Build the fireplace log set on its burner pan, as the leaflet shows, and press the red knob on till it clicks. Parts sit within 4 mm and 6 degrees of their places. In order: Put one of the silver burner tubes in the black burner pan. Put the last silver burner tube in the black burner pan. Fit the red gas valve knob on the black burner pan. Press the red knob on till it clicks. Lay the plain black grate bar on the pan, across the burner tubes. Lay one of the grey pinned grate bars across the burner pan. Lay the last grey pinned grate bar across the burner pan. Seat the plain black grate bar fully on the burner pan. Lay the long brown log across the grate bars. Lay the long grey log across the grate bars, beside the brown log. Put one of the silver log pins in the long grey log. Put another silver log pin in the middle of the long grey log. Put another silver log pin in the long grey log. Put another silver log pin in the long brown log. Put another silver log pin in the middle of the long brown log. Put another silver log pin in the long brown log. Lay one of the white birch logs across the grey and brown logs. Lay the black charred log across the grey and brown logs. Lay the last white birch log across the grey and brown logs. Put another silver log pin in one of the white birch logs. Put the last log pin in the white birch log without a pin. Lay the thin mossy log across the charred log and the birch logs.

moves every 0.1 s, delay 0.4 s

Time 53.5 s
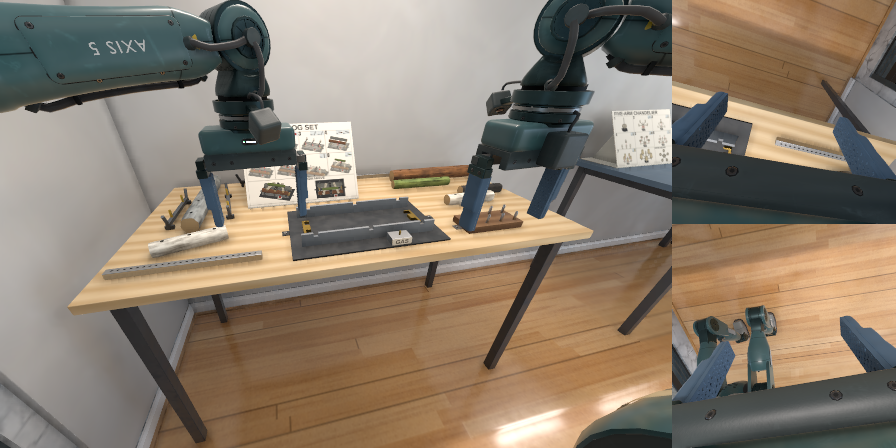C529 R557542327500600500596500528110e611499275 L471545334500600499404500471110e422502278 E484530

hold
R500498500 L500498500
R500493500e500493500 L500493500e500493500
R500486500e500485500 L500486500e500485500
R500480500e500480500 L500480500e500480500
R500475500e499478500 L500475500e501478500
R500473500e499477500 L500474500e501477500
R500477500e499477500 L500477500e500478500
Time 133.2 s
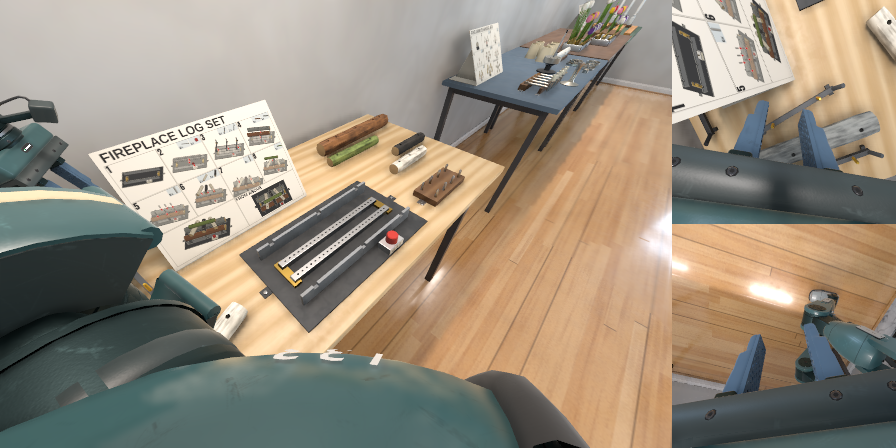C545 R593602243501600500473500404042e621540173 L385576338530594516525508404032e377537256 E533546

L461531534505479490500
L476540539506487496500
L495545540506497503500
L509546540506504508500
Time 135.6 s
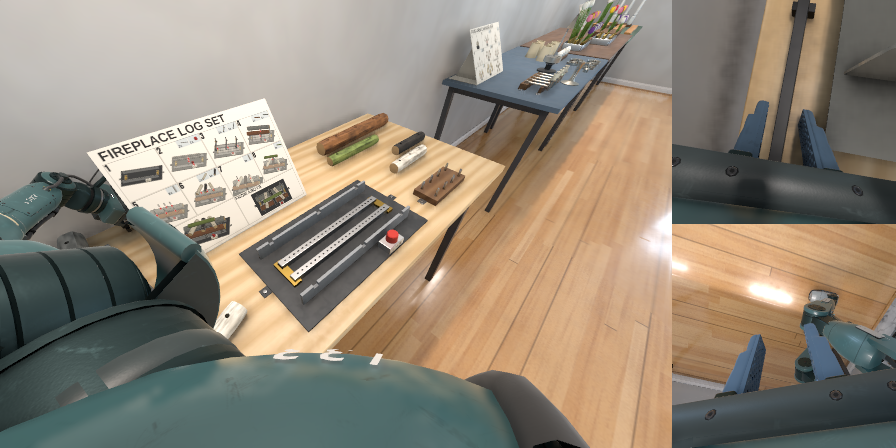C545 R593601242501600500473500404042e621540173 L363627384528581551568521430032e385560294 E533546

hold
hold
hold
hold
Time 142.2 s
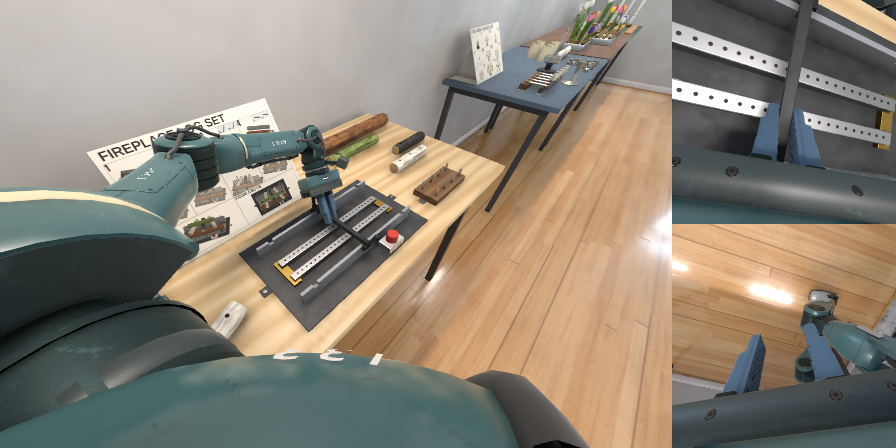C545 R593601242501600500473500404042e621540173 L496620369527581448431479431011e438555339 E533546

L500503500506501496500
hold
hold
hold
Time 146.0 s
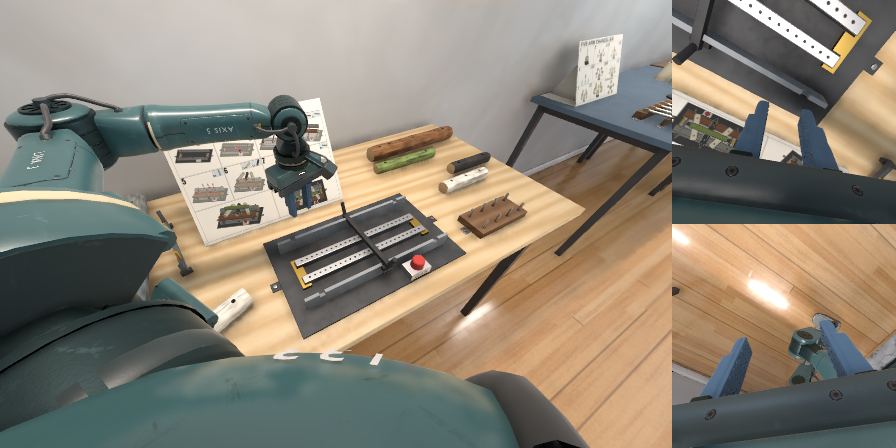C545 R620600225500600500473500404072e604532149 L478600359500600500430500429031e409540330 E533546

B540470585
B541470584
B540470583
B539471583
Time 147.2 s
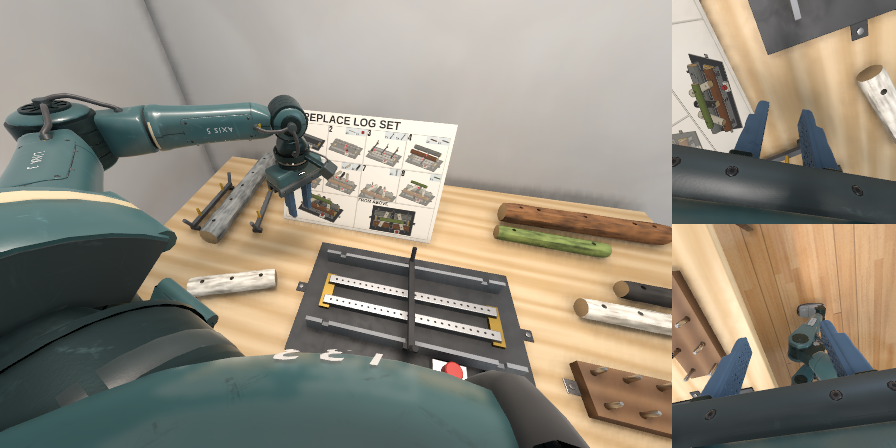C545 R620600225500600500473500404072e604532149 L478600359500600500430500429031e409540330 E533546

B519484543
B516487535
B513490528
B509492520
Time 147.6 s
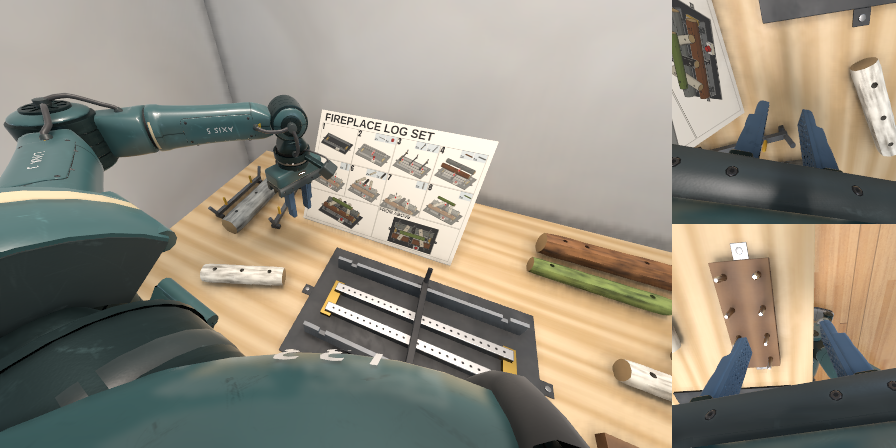C545 R620600225500600500473500404072e605532149 L478600359500600500430500429031e409540330 E533546

B505495512
hold
hold
hold
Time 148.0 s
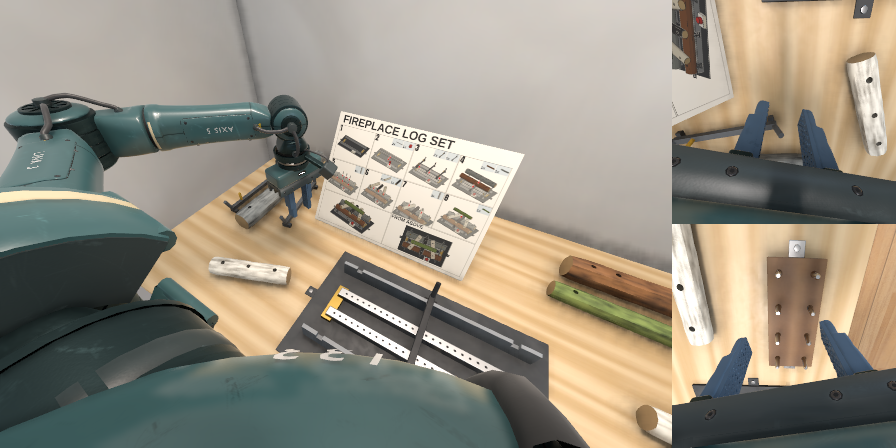C545 R620600225500600500473500404072e607532151 L478600359500600500430500429031e409540329 E533546

hold
hold
E490500
E465500
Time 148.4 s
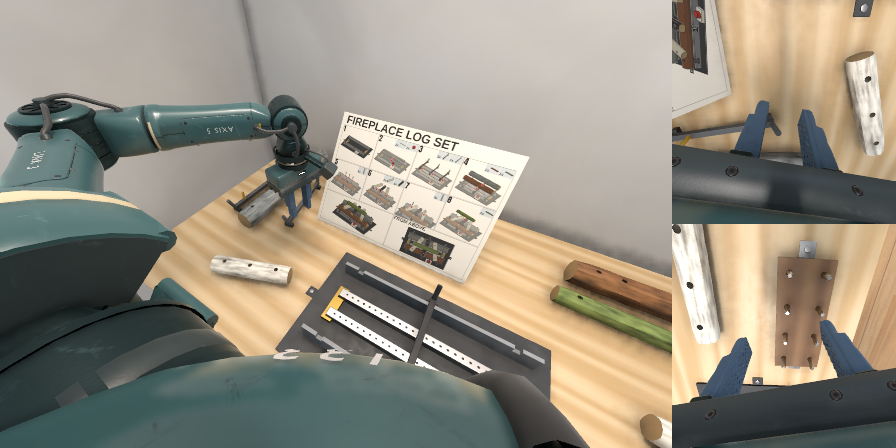C545 R620600225500600500473500404072e608532152 L478600359500600500430500429031e409540329 E533546

E432500
E406500
E398500
E412500
E443500
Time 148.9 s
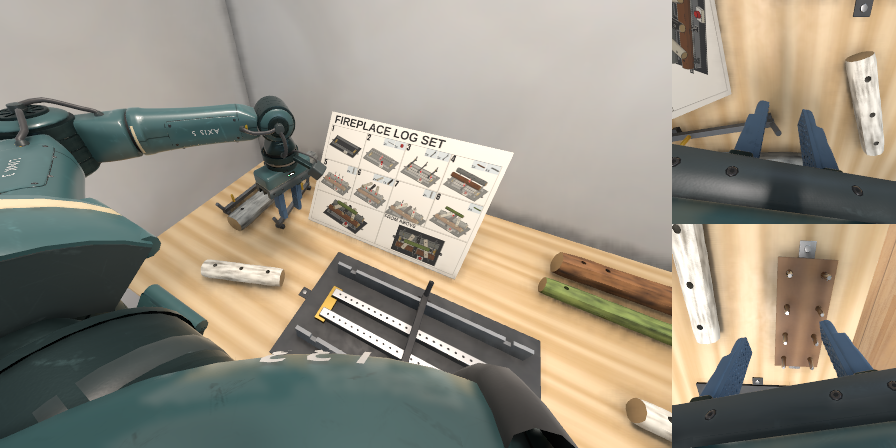C545 R620600234500600500481500402072e613532160 L468600357500600500435500424031e402540322 E529546

hold
hold
hold
hold
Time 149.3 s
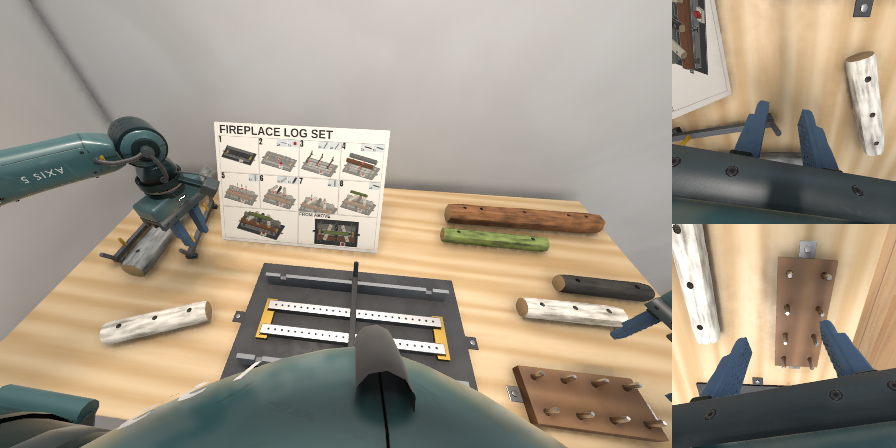C545 R609600281500600500521500402072e631532211 L421600335500600500470500405031e374540276 E506546

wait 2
R499499512501512499500 L488501507502490500500
R499499524503525499500 L475502514504479499500
R498499531504533499500 L465502520505471499500
R498498532504536499500 L460502522505467498500
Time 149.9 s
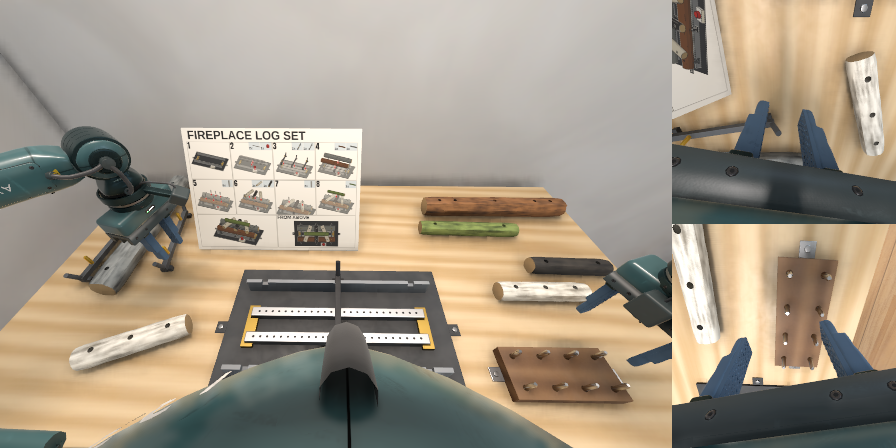C545 R606600288500600500527500404072e632532219 L415600329500600500476500403031e371540268 E502546

R498498534505537500500 L457502523506465497500
R498498535505537500500 L456503523506464497500
R498498535506537501500 L456503524507464496500
R499498534506537501500 L457502524507465495500
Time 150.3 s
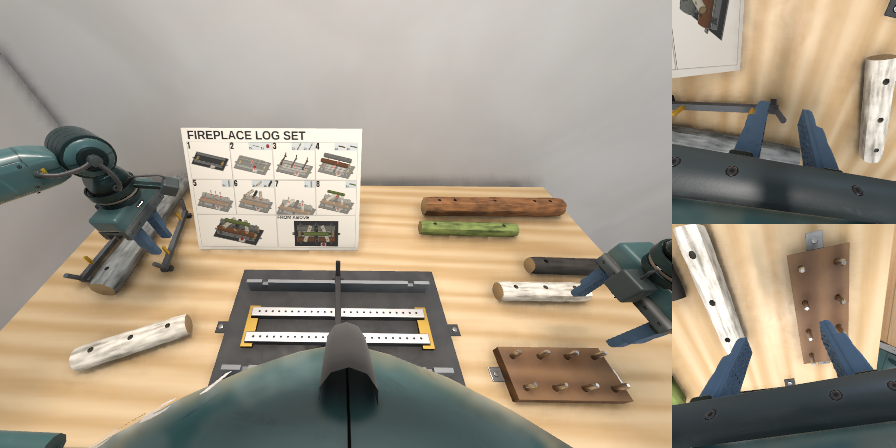C545 R605600296502600503497503400072e634534226 L406601335500600505502505400031e370540266 E502546

R498498534506537502500 L457503524506465494500
R498498535506537502500 L457504524506465494500
R498498535507537503500 L458507525507465493500
R498498534507537503500e494504526 L457510524507465492500
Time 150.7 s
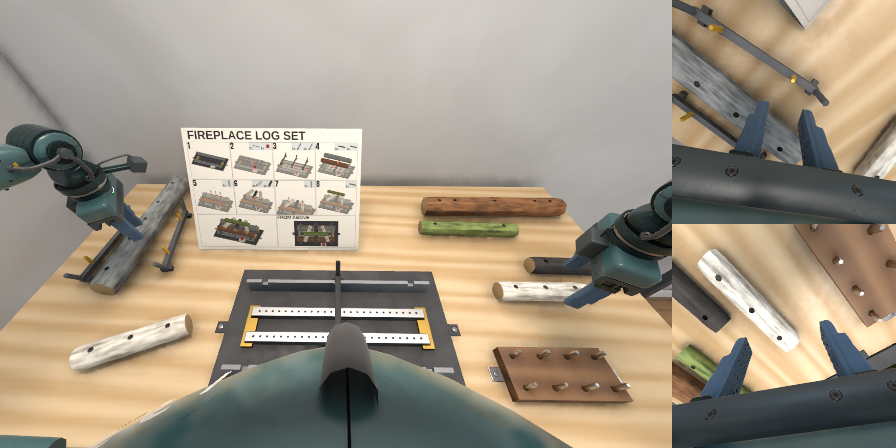C545 R604599311504600509445510417072e634538238 L387602345501599513553511416031e369541264 E502546

R498498534507537504500 L459517523506467492500
R498497535508537504500 L462524521506470492500
R499498534508536505500 L476526515504480494500
R498498534508536506500 L488523507502490497500
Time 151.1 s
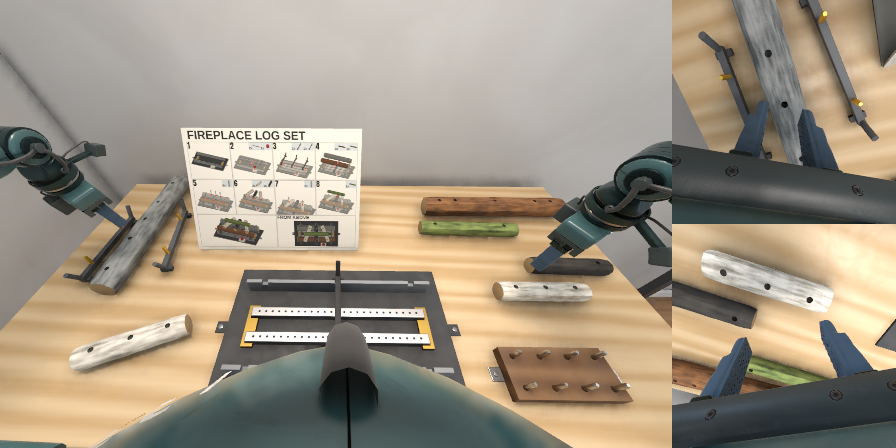C545 R604599326507599514410513459072e632542250 L368604355501597523589510455031e371542268 E502546

R498498534508536506500 L496514503501496500500
R498498534508536506500
R498497534509535507500
R498497534510535507500
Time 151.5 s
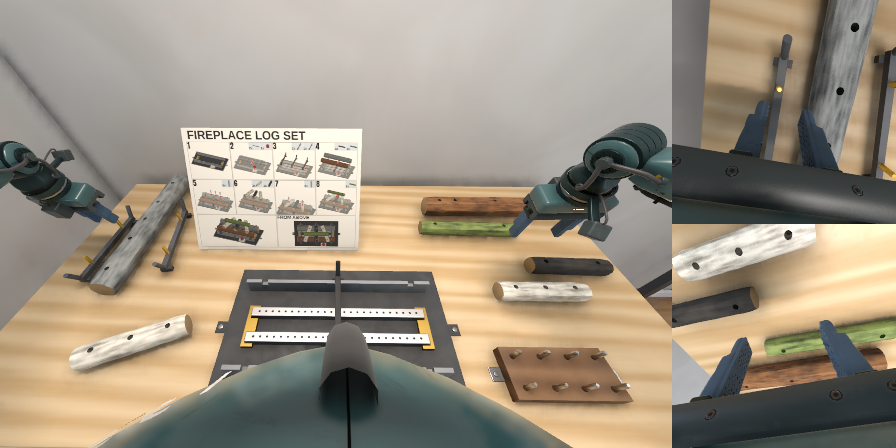C545 R603598340510597520401508513072e628544261 L353613363501595530600500496031e376547276 E502546

R498498534510535508500
R498498535510535509500
R498498534510535509500e483500523
R498497533510534509500e482500522 Le500496500
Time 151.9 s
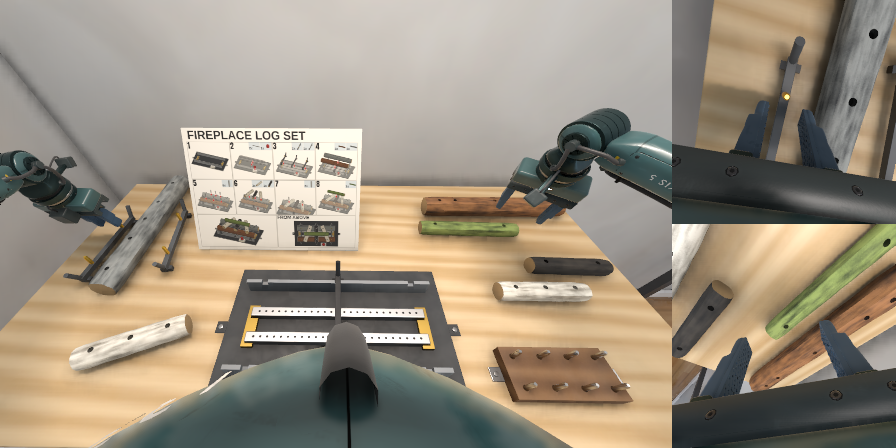C545 R602597355513596525422494562072e623547272 L352617364500595531600500500031e377549278 E502546

R499497530509530509500
R499499524507524508500
R499499513504514504500
hold
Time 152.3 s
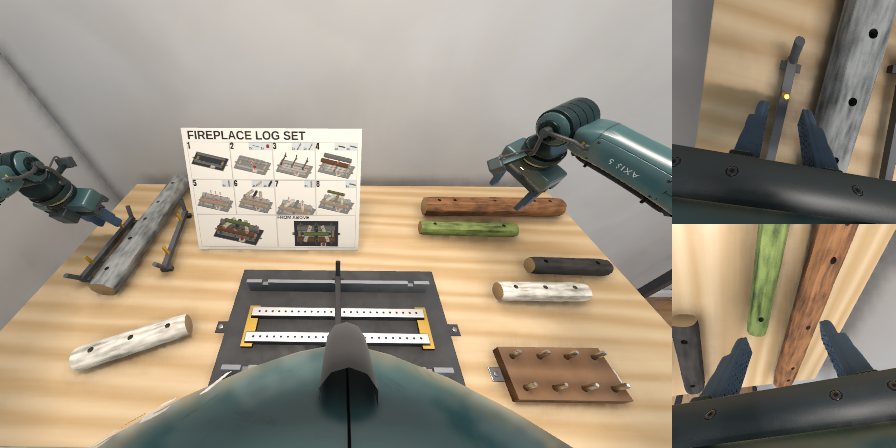C545 R601596370516594531465476590072e616549282 L352616364500595531600500500031e377549278 E502546

R500499500
hold
L500501499
L500507494
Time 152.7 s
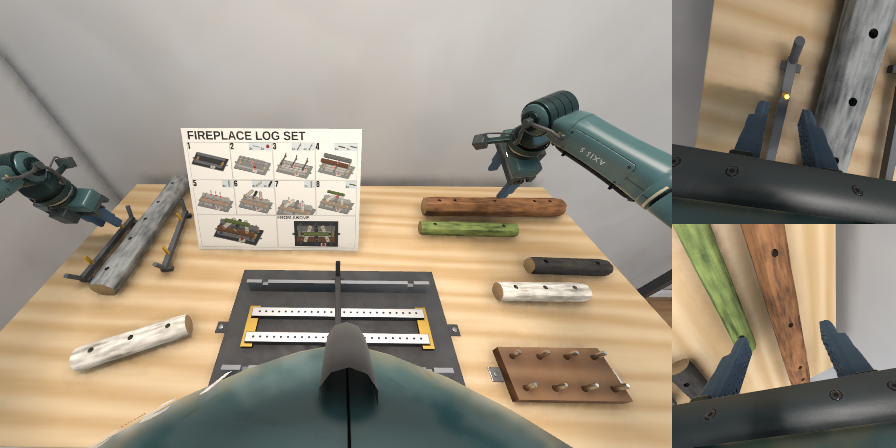C545 R601596380517592534501465594072e609550288 L352617364500595531600500499031e377548278 E502546

L500513488
L500518485
L500521487501500499500
L500520493
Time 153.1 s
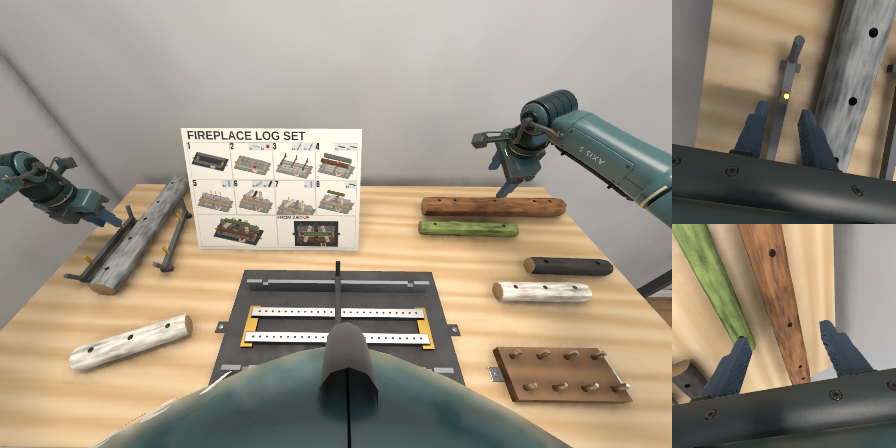C545 R601596380518592535501465594072e609550288 L352617363500595531600500499031e376548278 E502546

L499516497
L500509500
L500503500
hold
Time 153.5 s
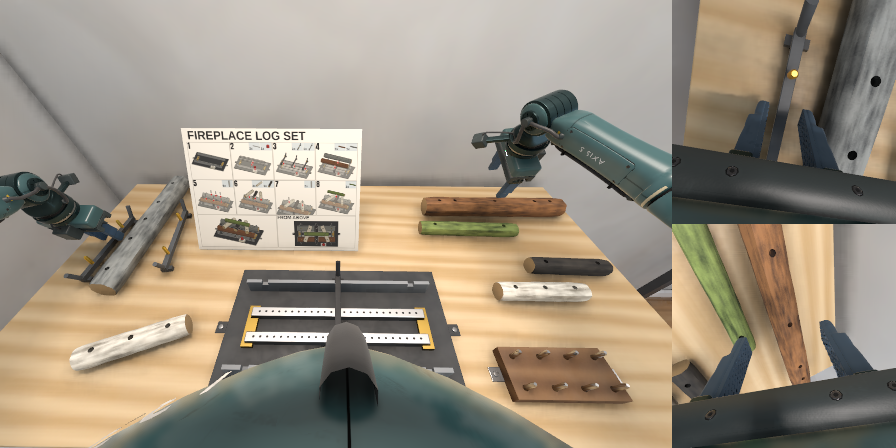C545 R601596380518592535501465593072e609550289 L352625358501595531600500500031e374550273 E502546

L500500500500500500468
hold
hold
hold
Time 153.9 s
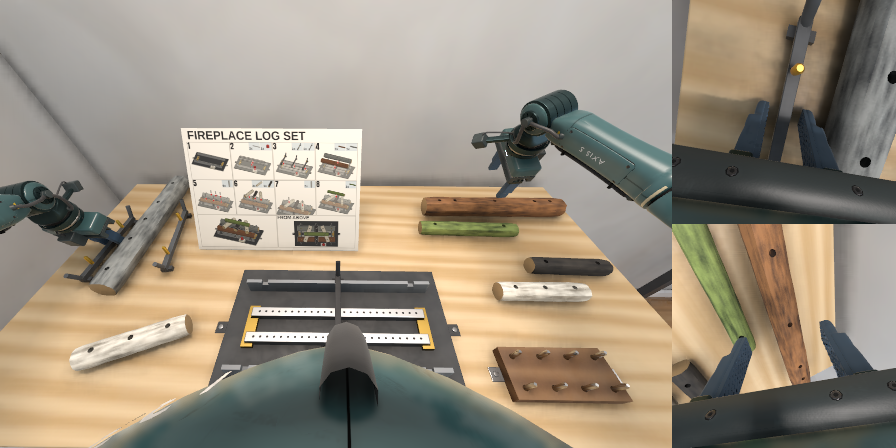C545 R601596380518592535501465594072e609550288 L352628358501595532600499499031e375551273 E502546

hold
hold
hold
hold
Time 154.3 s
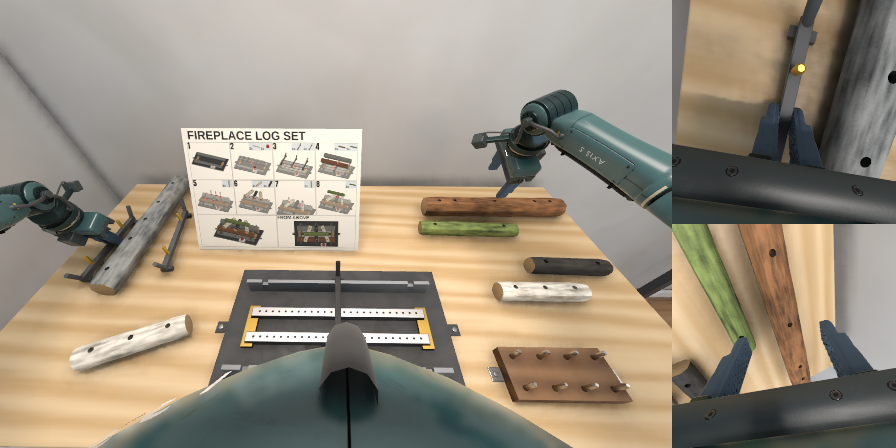C545 R601596380518592535501465594072e609550288 L352628358501595532600499499012e375551273 E502546

L500486500
L501471499
L506458497
L514453494
L525458489
L535466483
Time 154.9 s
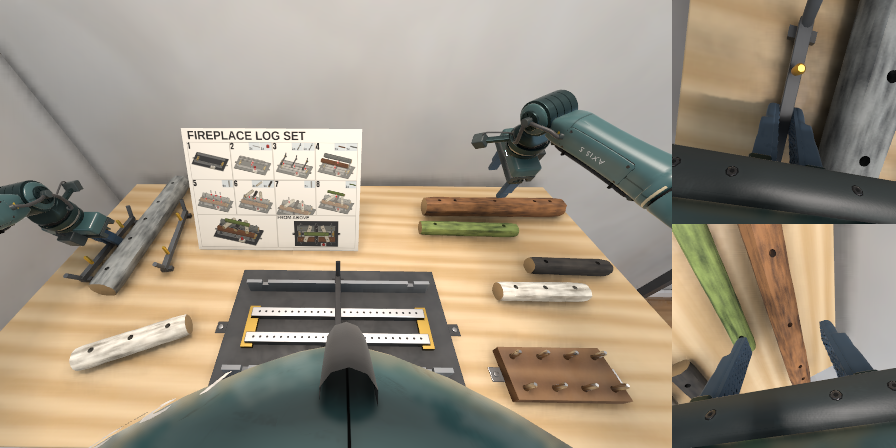C545 R601596380518592535501465594072e610550288 L352627358501595531600499499011e374551273 E502546

L544478478
L549488476
L552497476499501500500
L554502475
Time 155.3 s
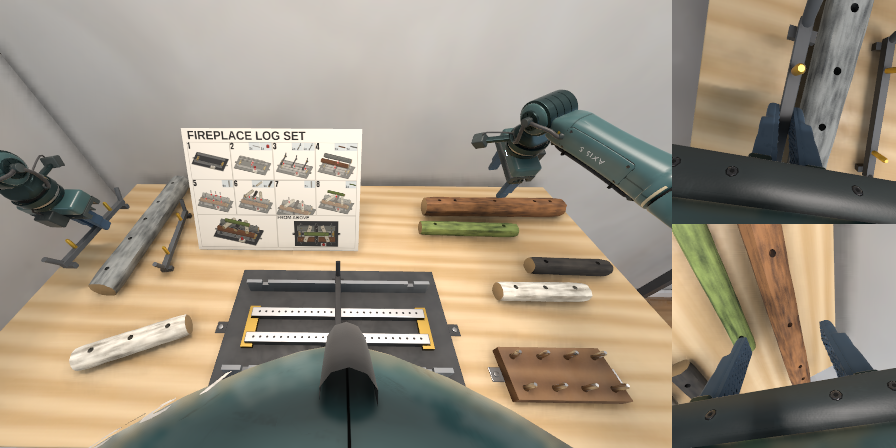C545 R601596380518592535501465594072e610550288 L358609355500595532600500500011e370543265 E502546

L555504474
L555505474
L553505475
L554505475
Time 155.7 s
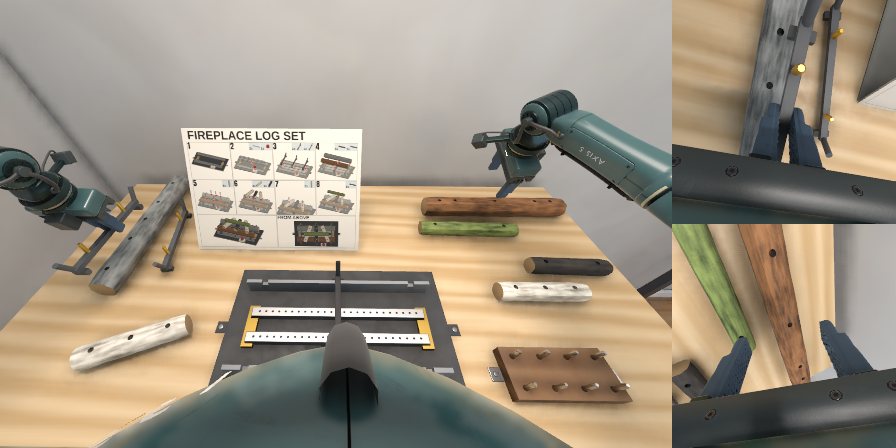C545 R601596380518592535501465594072e610550288 L378603345500595532600500499011e366540255 E502546

L554505475500500500500
L554505474e504503517
L554505474
L554504475
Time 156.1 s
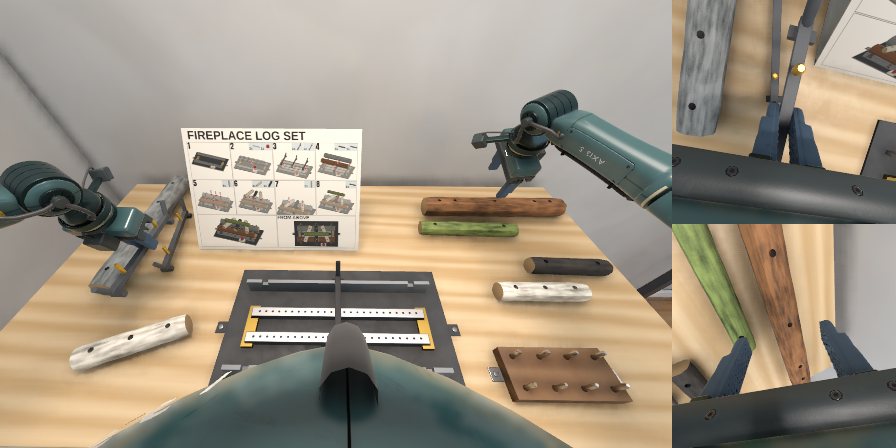C545 R601596380518592535501465594072e609550288 L401605334500595531600500499011e366540252 E502546

L553506474
L553505475
L553505475e524516544
L550505476e529516545
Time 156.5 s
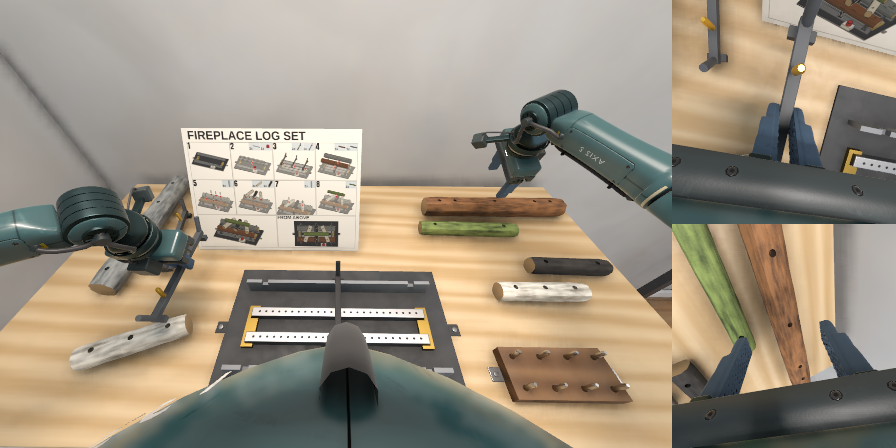C545 R601596380518592535501465594072e609550288 L424607324500595532600501499011e367542259 E502546

L540503481
L527502487
R500500500 L514501493
hold
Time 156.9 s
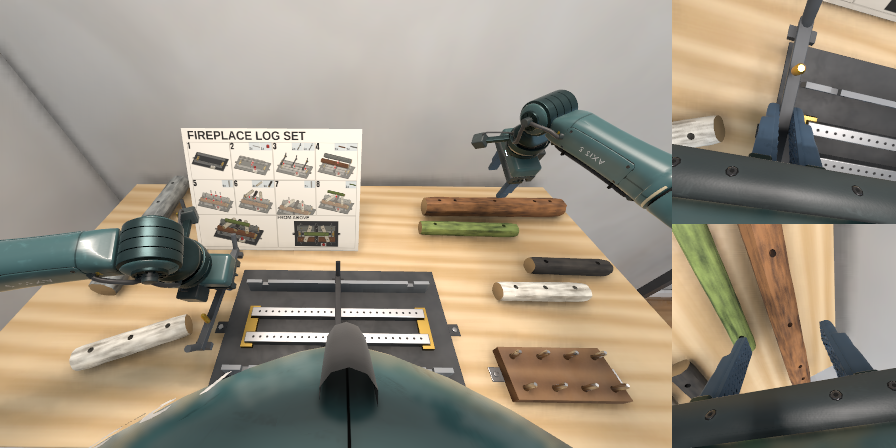C545 R601596380518592535501465594072e609550288 L447610313500595531600501499011e375549275 E502546

hold
hold
L501505500497500496500
L503511499495500491500
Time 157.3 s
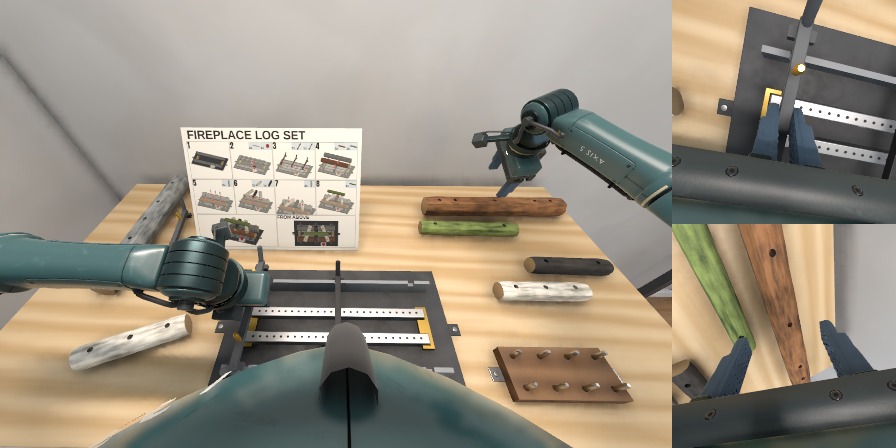C545 R601595380518592535501465594072e609550288 L459611307500595531600501499011e384554287 E502546

L502513499497500490500
L501510499499500491500
L501506497500500491500
L501503496500500492500
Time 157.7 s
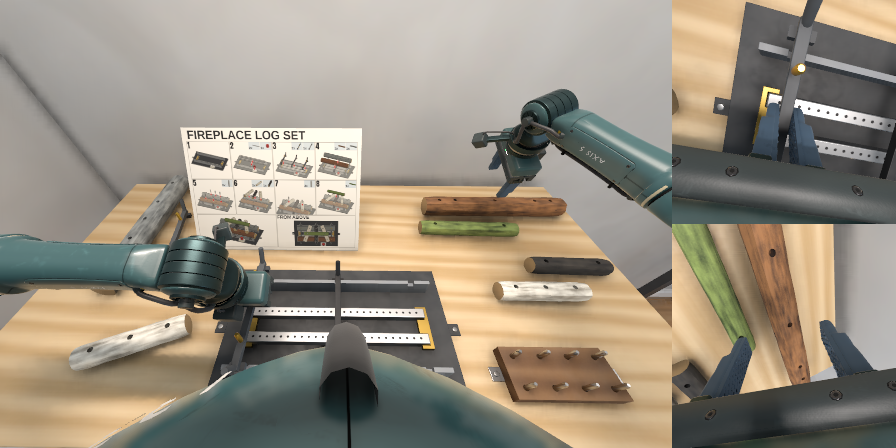C545 R601595380518592535501465594072e609550288 L460613307503596528600497499011e384554286 E502546

L501504497502500495500
L500507499503499497500
L500509499
L499508500500500500500
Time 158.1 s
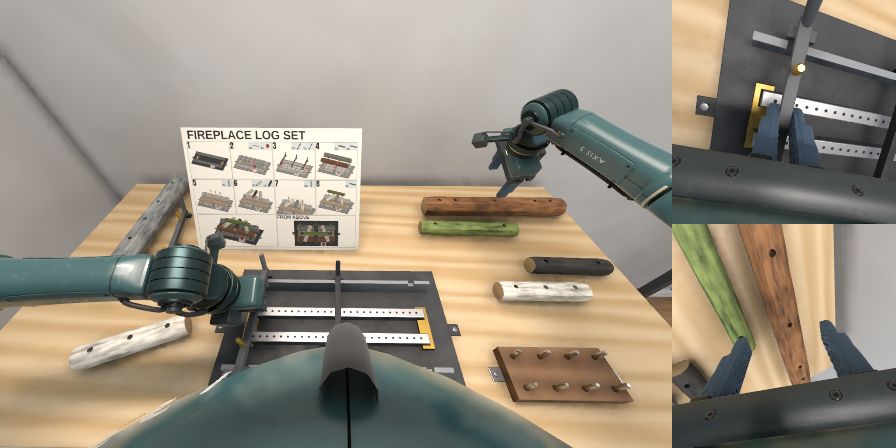C545 R601595380518592535501465594072e609550288 L460617306517595527598483500011e378555278 E502546

L498504500500500501500
L495502500499500503500
L496503500499500508500
L498504500500500512500
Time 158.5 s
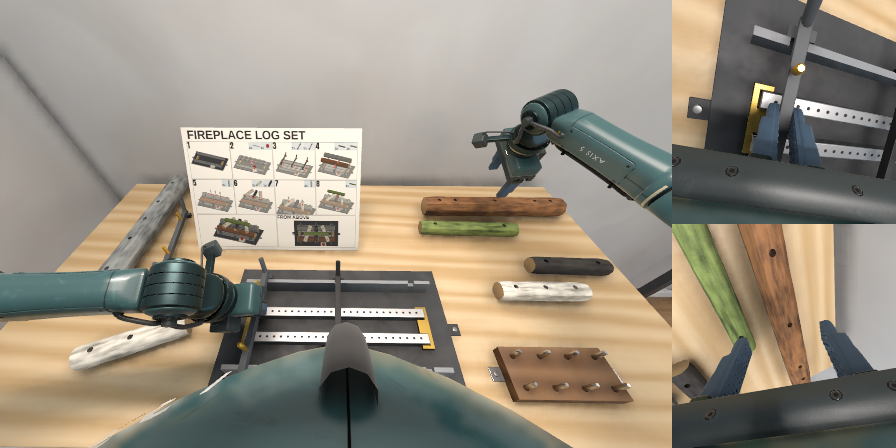C545 R601595380518592535501465594072e609550288 L460620306520593531598479500011e377556275 E502546

L498504500500500513500
L499503500500500512500e519505522
L499502500500500508500
hold
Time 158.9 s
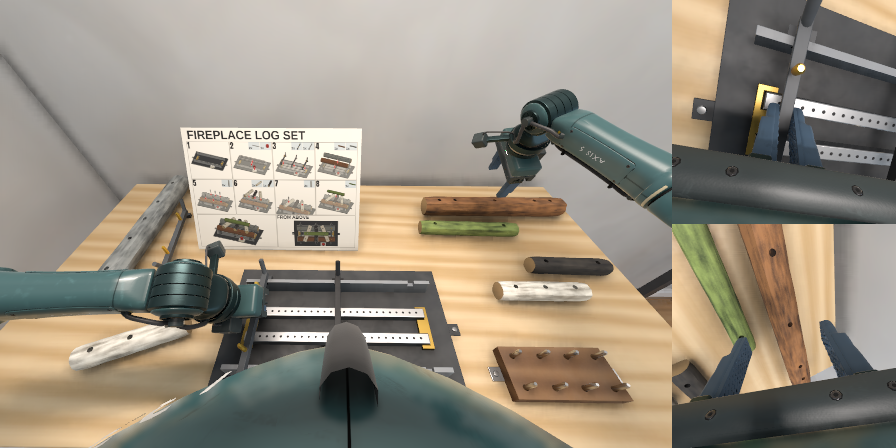C545 R601595380518592535501465594072e609550289 L460621306514594530599486499011e378557277 E502546

L500499500
hold
L500500500500500500514
hold
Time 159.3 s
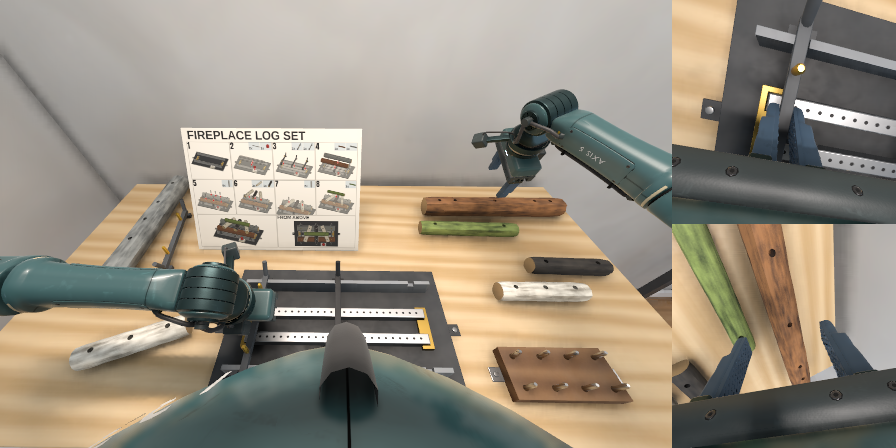C545 R601596380518592535501465594072e609550288 L459623306500595531600500499011e385560285 E502546

hold
hold
L500498500
L499485500
L495472502499500500506
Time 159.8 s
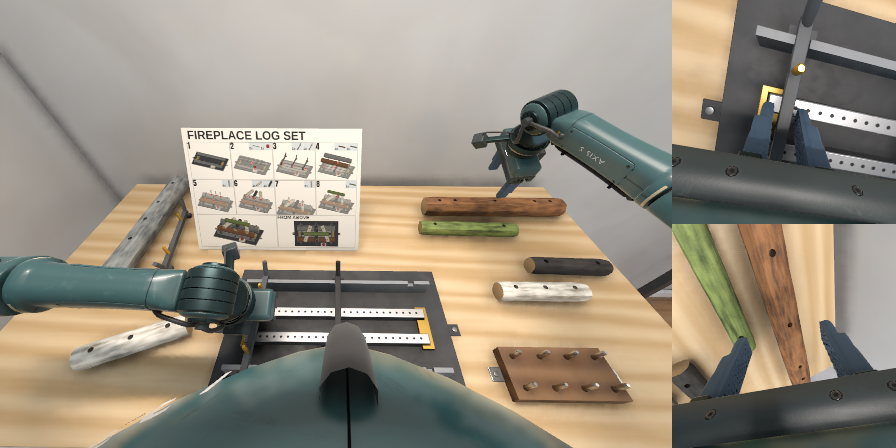C545 R601596380518592535501465594072e609550289 L459623306500595531600500499025e385560285 E502546

L479472509497500499500
L461478518495498498500
L449486525495493497500
L446492529496488497500
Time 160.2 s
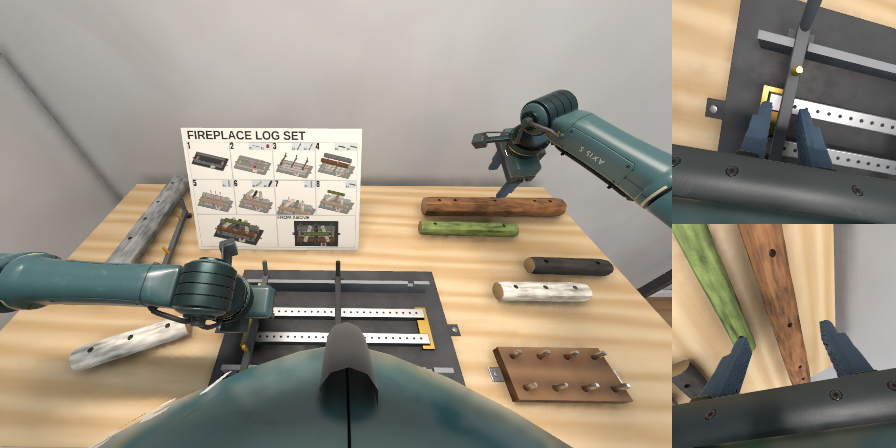C545 R601596380518592535501465594072e609550288 L459618306500595531600500499025e385559285 E502546

L446495531497486498500
L446495533498487499500
L446495534499492501500
L447496536499499503500e497493494
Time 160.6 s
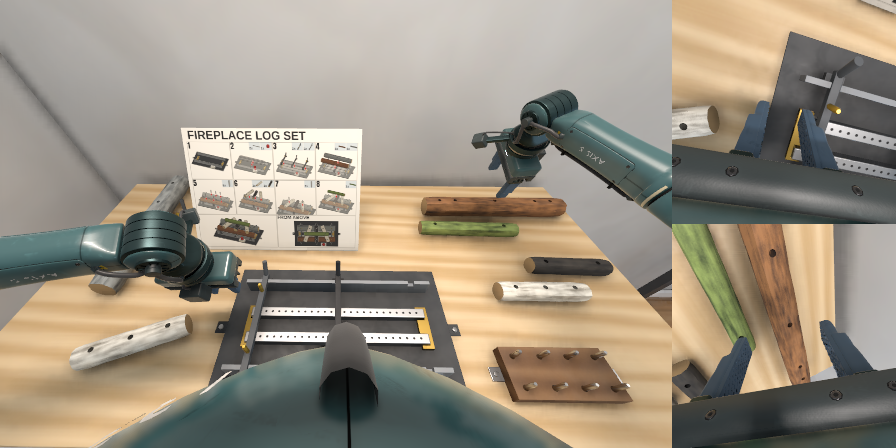C545 R601596380518592535501465593072e610550289 L442610314502597525600497506031e374549273 E502546

L449498537499505505500e500493502
L451500539498509505500e503497509
L455509541498507504500
L463517540498503501500
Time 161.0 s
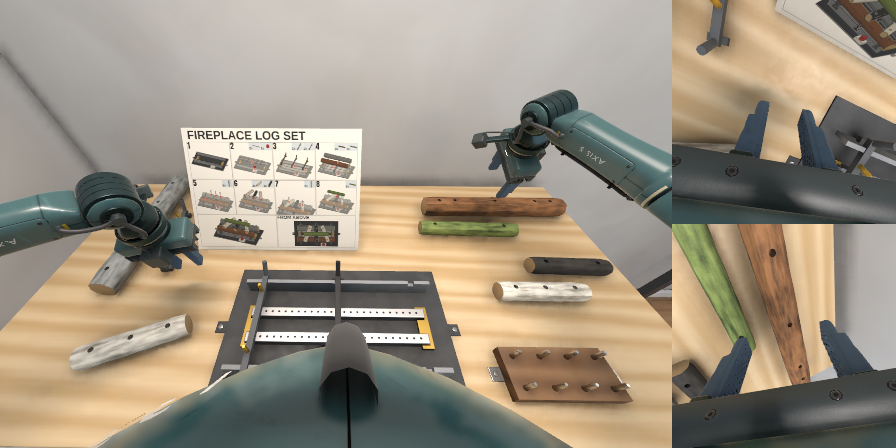C545 R601596380518592535501465594072e609550289 L419608329499598522598497521031e369544263 E502546

L475520532498499499500
L487518522499497498500
L495512511
L499505504500499500500
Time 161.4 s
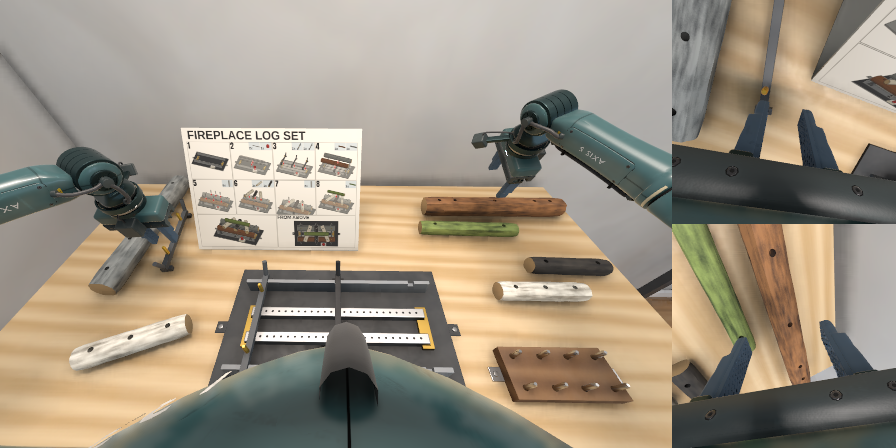C545 R601596380518592535501465593072e609550289 L399610346496598519599502512031e370543266 E502546

hold
hold
L499513505500499500500
L497525509
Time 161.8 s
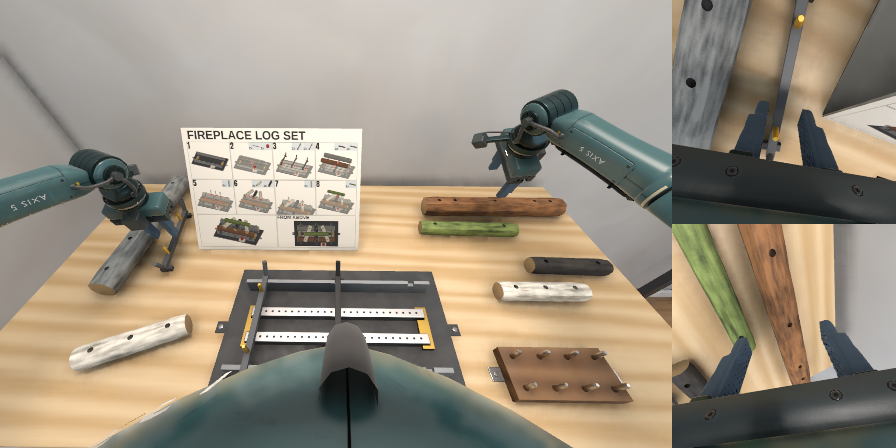C545 R601596380518592535501465594072e609550288 L393616354498599517599500514031e374546274 E502546

L498530507500499500500
L499525503
L499514501
L499504500
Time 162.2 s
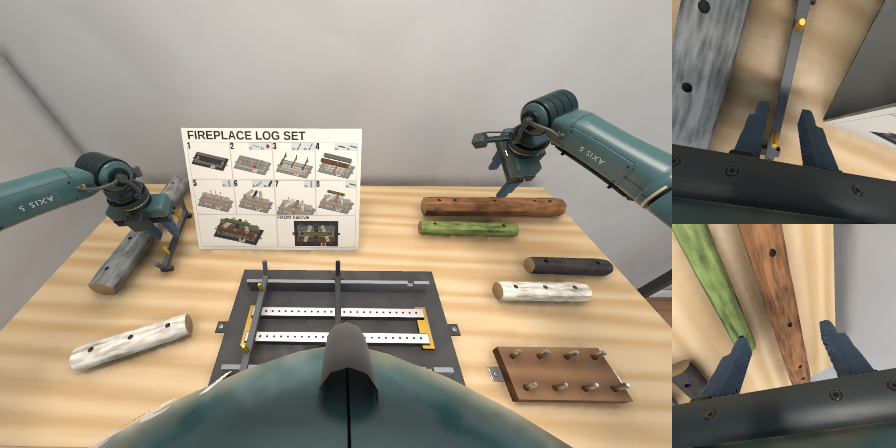C545 R601595380518592535501465593072e609550289 L393620355497599517599500516031e375547275 E502546

hold
L500500500500500500468
hold
hold
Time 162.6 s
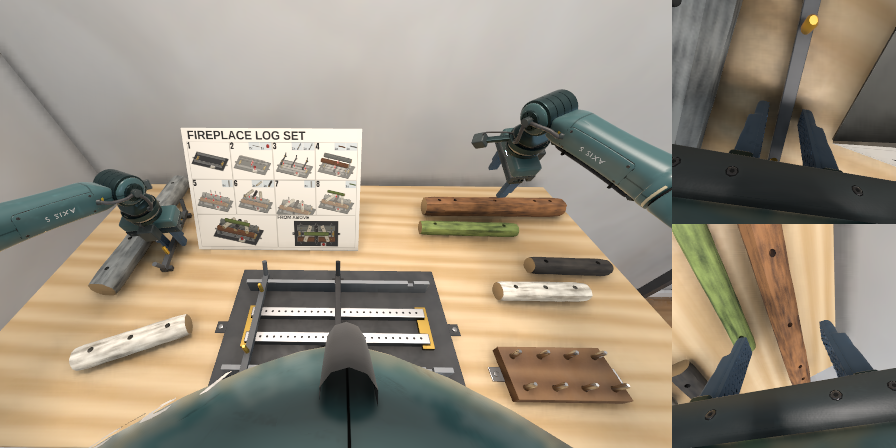C545 R601596380518592535501465594072e609550288 L392629357497599517599500516031e377551278 E502546

hold
hold
hold
hold
hold
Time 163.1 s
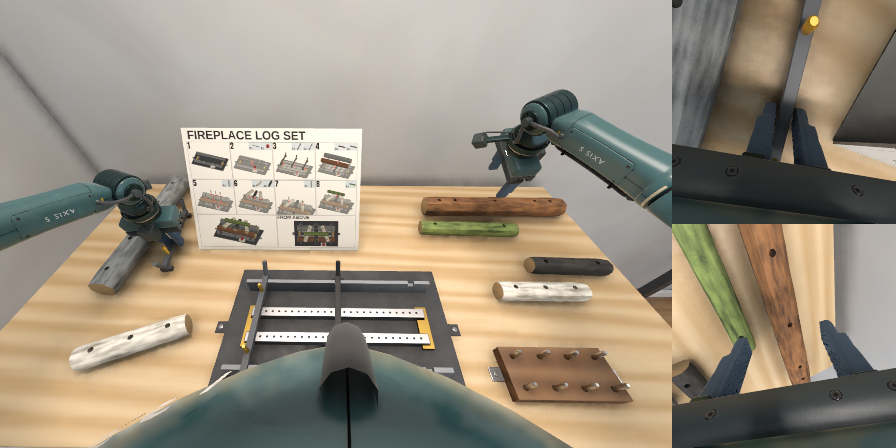C545 R601596380518592535501465594072e609550288 L392629357497599517599500516014e377551278 E502546

L501500500500500500520
hold
hold
hold
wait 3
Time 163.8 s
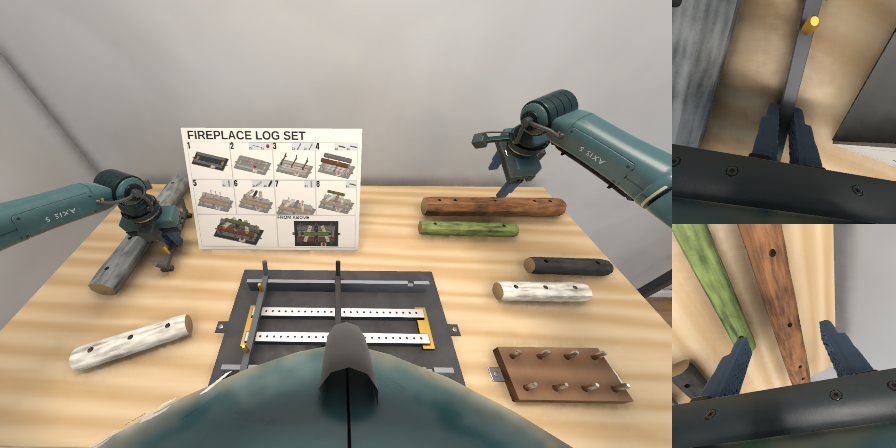C545 R601596380518592535501465594072e609550289 L393629357497599517599500516011e377551278 E502546

hold
L500493500
L500480499
L501472496
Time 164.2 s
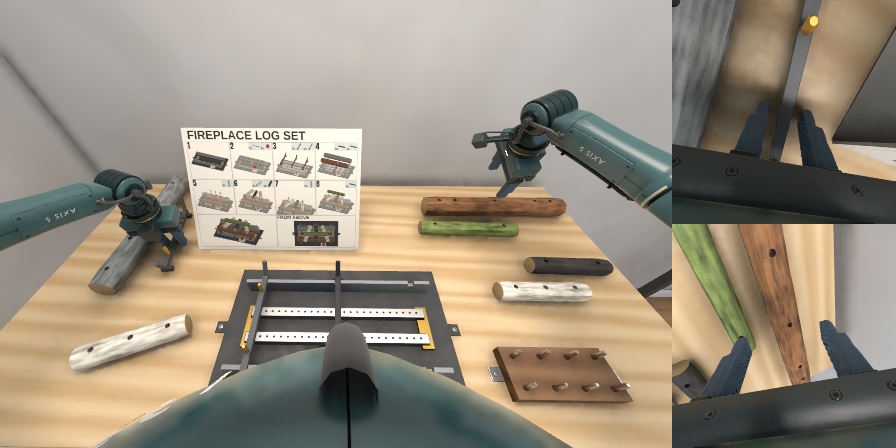C545 R601596380518592535501465594072e609550289 L393629357497599517599500516031e377551278 E502546

L503473491500501500500
L504480492
L502491496
hold
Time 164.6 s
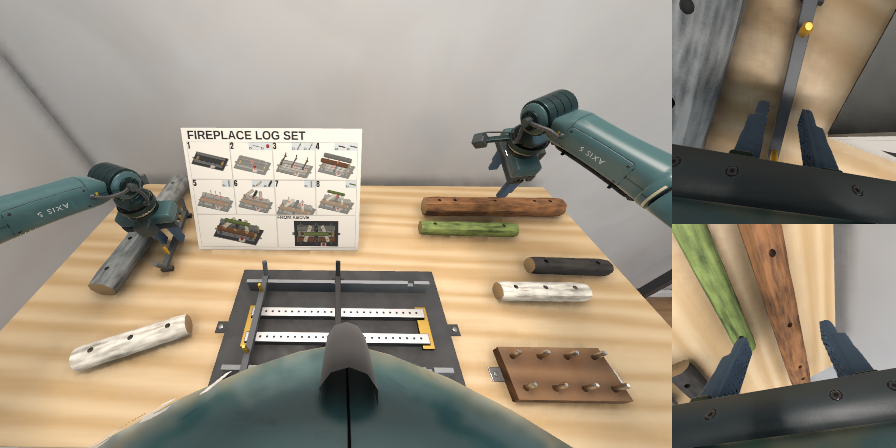C545 R601596380518592535501465594072e609550288 L393623356497598517599500516031e376550277 E502546

hold
L499508503
L497516506
L497522507
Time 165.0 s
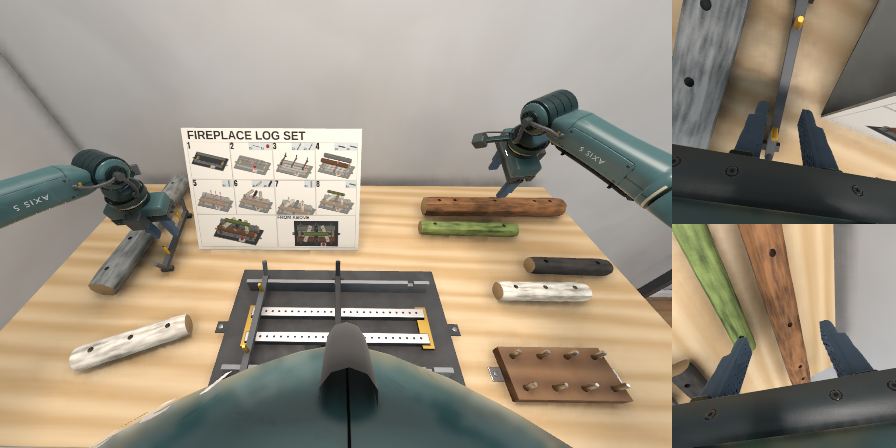C545 R601596380518592535501465594072e609550289 L394616354497598517599500515031e374547274 E502546

L498523506
L499520503
L499515501
L499508500
